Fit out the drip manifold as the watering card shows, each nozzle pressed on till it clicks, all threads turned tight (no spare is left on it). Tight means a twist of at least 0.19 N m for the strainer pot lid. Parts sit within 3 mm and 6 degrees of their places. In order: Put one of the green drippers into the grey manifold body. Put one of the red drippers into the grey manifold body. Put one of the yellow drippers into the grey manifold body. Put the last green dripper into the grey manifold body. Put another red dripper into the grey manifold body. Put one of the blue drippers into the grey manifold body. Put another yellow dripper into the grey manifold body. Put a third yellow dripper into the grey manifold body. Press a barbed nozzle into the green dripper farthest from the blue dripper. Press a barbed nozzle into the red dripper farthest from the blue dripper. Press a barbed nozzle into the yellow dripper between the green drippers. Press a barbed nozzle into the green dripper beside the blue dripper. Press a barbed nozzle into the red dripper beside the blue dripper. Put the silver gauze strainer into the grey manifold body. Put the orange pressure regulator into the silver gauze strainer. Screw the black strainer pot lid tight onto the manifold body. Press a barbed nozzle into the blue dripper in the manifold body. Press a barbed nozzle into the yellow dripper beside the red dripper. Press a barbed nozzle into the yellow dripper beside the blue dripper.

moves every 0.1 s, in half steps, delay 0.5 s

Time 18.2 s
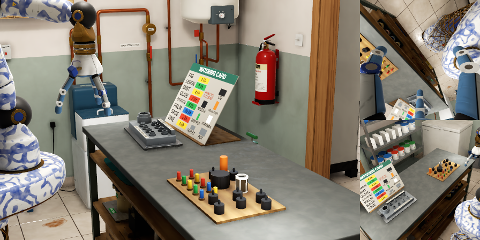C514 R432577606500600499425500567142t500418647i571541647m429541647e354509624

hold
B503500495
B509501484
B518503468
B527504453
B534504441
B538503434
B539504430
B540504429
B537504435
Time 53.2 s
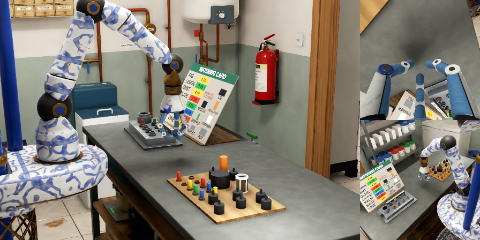C514 R492624687500600501426500567029t500478646i519511646m480512646e428513676

R529516377
R527518376
R526518380
R524518385e536528439
R522518401e524524430
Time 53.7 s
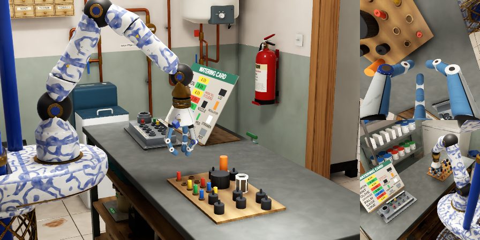C514 R499628653500600501426499567029t500478646i519511646m480512646e437516667

R517516423e514522437
R512514448e509516456
R505512470e504512473
R503508486
hold
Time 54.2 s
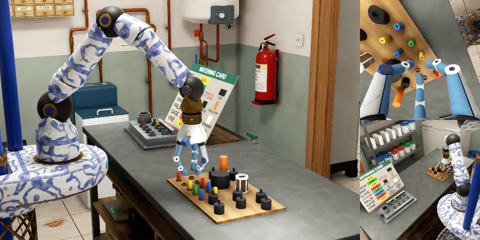C514 R506633623499600501426499567029t500478646i519511646m480512646e447523652

hold
hold
hold
hold
R498498501
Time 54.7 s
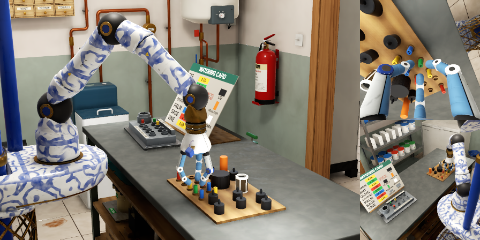C514 R508636615500600500426500567029t500478646i519511646m480512646e449526645

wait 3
R498510501t500504500i496497500m503498500
R498520501e504506488
R497522499t500504500e502506484
R500516500t500504500i496498500m503498500e502504489
R500508500t500504500i496498500m503498500
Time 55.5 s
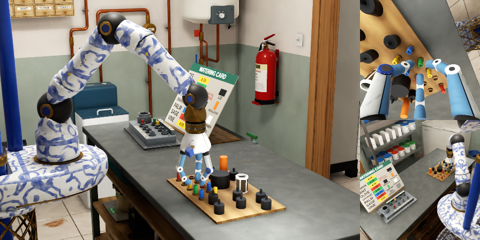C514 R508636615500600500426500567029t500478646i519511646m480512646e448526645

Rt500504500i496498500
R500500500t500504501i496497500m503498501
Rt500504501i496497500m503498501
Rt500505500i496497500m504498500
R500498500t500506500i495498500m505497500
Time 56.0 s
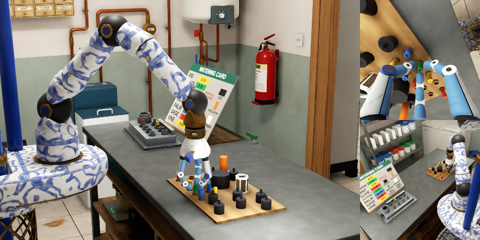C514 R507640615500600500426500567017t500484646i514508647m484509646e449528643

R500488500t500503498i497499498m504498498
R499476503t500505497i492496495m508495496
R495458515t500508494i489493492m512493492
R490448534t500509495i489493493
R481450566
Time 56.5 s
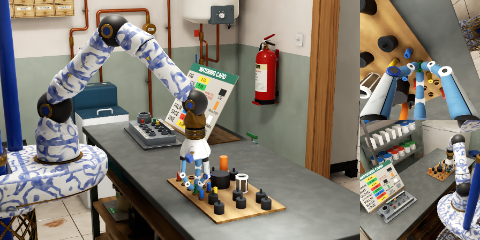C514 R507640615500600500426500567009t500489648i510505648m487507647e449528643

R471460595m511494494
R466472612
R463480620
R462484622
R463486624
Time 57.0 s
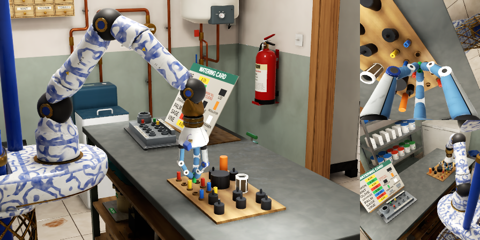C514 R505630622500600500426500567006t500490646i509505646m488507646e442521648

R463490624
R463494624
R463496624
R463496624
R463496624
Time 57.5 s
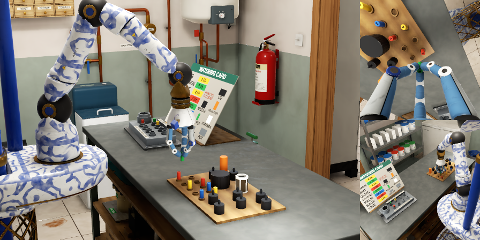C514 R496624653501600499426501567006t500490646i509505646m488507646e430513660

R463496624
R464500622
R464500623
R463500624
R462502622
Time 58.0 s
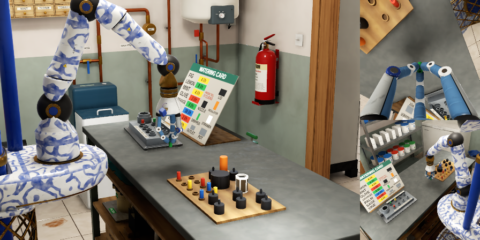C514 R486623686501600499426501567006t500490646i509505646m488507646e424510669

R462502622
R464502623
R463502624
R464504622501500502500
R464506617e508530565
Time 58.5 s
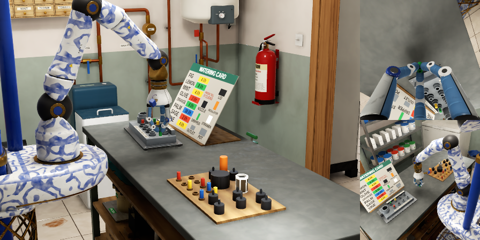C514 R476623719501600499426501567006t500490646i509505646m488507646e425512679

R466508612
R469508596
R477508573
R485508551
R493510531
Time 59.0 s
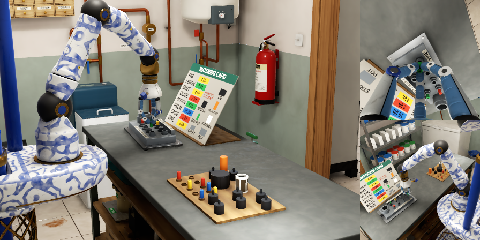C514 R467624751500600499426501567006t500490646i509505646m488507646e428519694

R497506514
hold
R499500498502500499500
hold
hold
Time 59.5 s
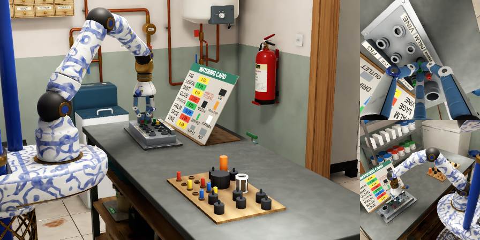C514 R461626770500600499426500567006t500490646i509505646m488507646e429526706

hold
hold
R500500500
R503506501
R503510501t500508496i489495493
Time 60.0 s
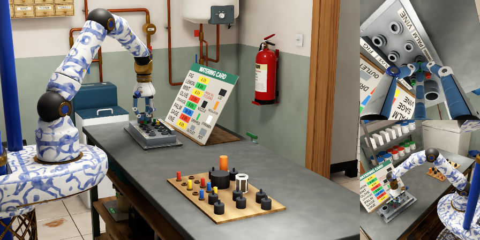C514 R461626770500600500426500567006t500490646i509505646m488507646e429526706

R503512501
R500510500
R500510500
R500512500
R500512500
R499510498
R499506498
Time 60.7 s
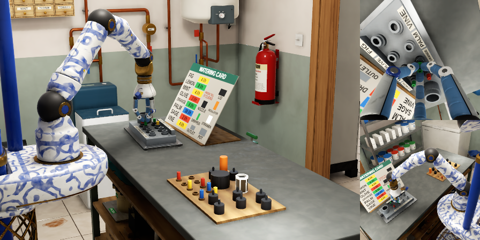C514 R461629770500600500426500567006t500490646i509505646m488507646e430527707

hold
hold
R500502500t500507497i491495495m509494495
Rt500503499i496498498m504498498
Rt500499500i501500500m500501500
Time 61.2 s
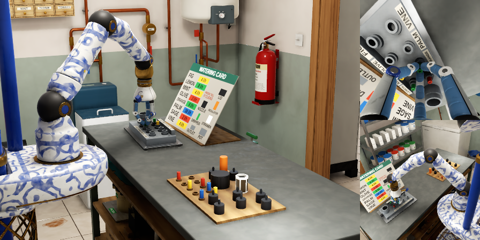C514 R461631770500600500426500567006t500490646i509505646m488507646e430527707

Ri501501500m499501500
Rt500498500i501501500m499501500
Rt500498500i502501500m498501500
Rt500495500i504502500m496502500
R500498500t500491500i508505500m493504500
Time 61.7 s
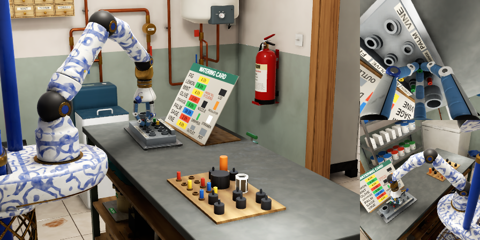C514 R461632770500600500426500567008t500489647i510505646m487507647e431528707

R500486500m495503500
R502474495
R507464474t500498500
R514462447
R523470416
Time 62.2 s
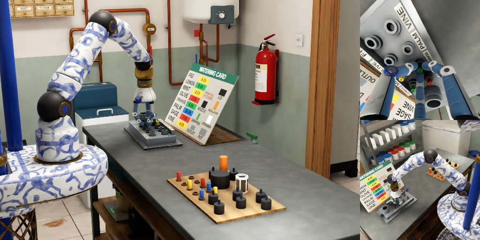C514 R461632770500600500426500567018t500483647i514508646m483510647e431528707

R530482390i501500500
R535492375
R534500368
R535504370
R534506368
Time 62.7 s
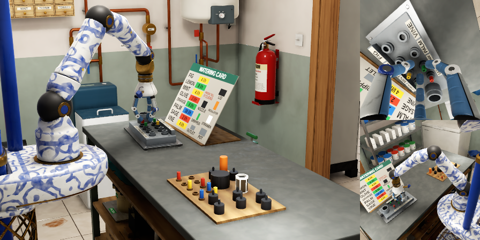C514 R463624763500600501426500567028t500478647i519511646m480511647e429523702

R534508368
R536510368
R535512370
R535512370
R537514370
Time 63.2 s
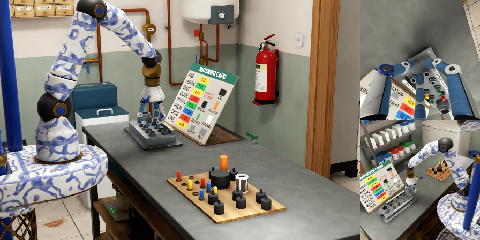C514 R473624726500600501426499567029t500478647i520511646m480512647e425513681

R536514372
R533516371
R533516371
R535518375
R534518379e531514471
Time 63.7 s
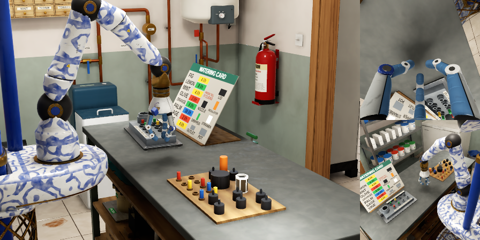C514 R482627691500600501426499567029t500478647i520511646m480512647e425511670

R528518397
R524516418
R515516445
R508514467
R505508485499500498500
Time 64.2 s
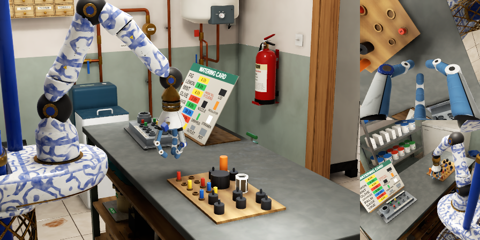C514 R491632658499600501426499567029t500478647i520511646m480512647e432514660

hold
hold
hold
R500510500t500505500i496498500m505497500
R500520500
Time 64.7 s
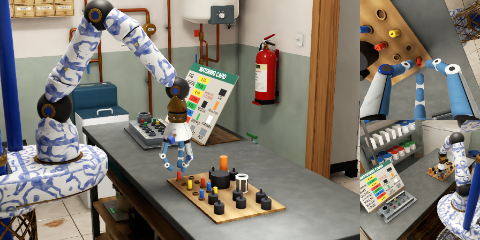C514 R495635644499600500426499567029t500478647i520511646m480512647e437517655

R500522500t500505500i496498500m505497500
R500516500t500505500i496498500m505497500
R500508500t500505500i496498500m505497500
Rt500505500i496498500m505497500
Rt500505500i496498500m505497500
